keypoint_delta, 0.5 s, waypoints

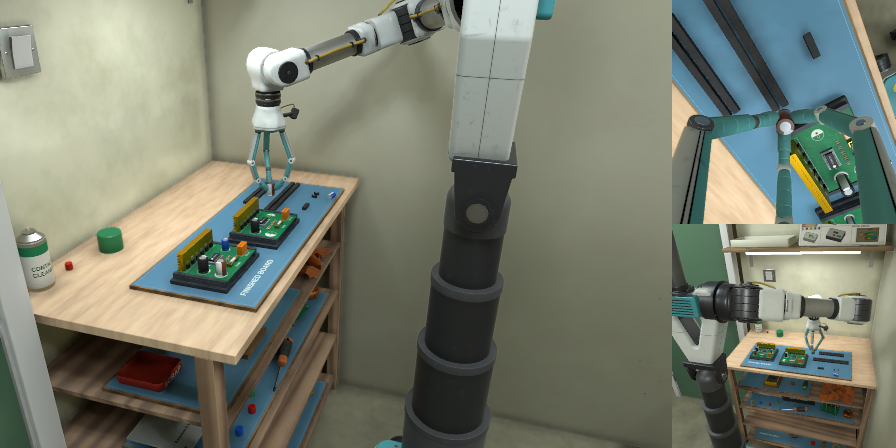R -150 485 1262, 0 100 0, 26 0 -97, 14, tips 0 -12 198, 12 7 198, -12 7 198. Base. Camera 567, 1 42 91, 100 -3 0

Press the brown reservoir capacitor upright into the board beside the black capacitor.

R509492384495500520515498475t500527488i461478478m539478478
